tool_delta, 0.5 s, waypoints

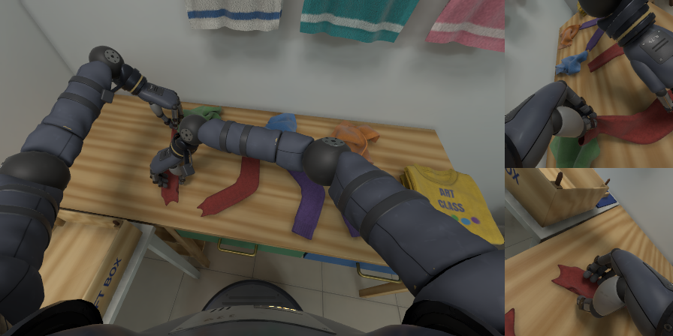R -246 544 336, -3 100 -1, -99 -3 -13, 33, tips 15 23 124, 22 70 125, 4 70 126, -13 71 122, -28 72 109. L -253 459 499, 0 100 0, -100 0 -3, 0, tips 14 -40 125, 19 -53 126, 3 -49 126, -13 -47 122, -27 -49 109. Base. Head 0 54. Camera 1358, 0 81 58, 100 0 0

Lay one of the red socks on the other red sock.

R499500515500500500501t500500500i500500500m500500500r500500500l500500500 L500500500t505467484i501520492m502510495r500500500l500500500
